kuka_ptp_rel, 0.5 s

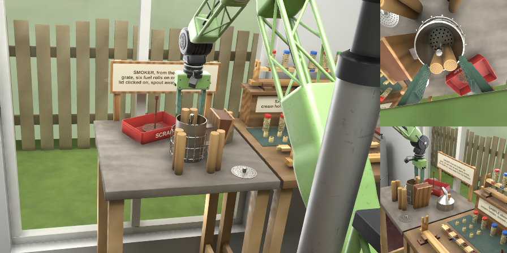R joints -7 37 93 0 50 7, 886 104 153, 0 0 -100, 0 100 0, 68. Torso joints 575. Base. Camera -446 497 681, 88 -27 -39, -25 -96 9

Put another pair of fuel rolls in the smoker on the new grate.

PTP_REL {A1 0.50, A2 -3.69, A3 1.90, A4 -0.05, A5 1.74, A6 -5.50}
GRIP(71.9)
